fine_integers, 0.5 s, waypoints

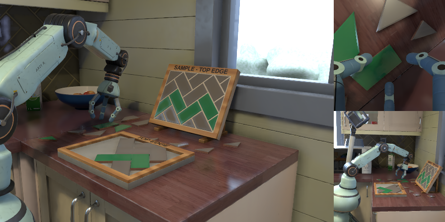R 479 247 45, -34 -2 -94, -41 90 14, 66, tips 0 -41 146, 36 20 147, -35 20 147. Base. Camera -263 -803 359, 71 66 -22, 68 -73 1
47863,24670,4550,6199,-27248,-887,6599,0,-4115,14642,3570,2043,14675,-3528,2029,14659,0,0,0

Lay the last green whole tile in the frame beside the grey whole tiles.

48043,24678,2391,6199,-27259,-893,6663,0,-4189,14718,3565,2034,14681,-3517,2087,14665,20,11,-1
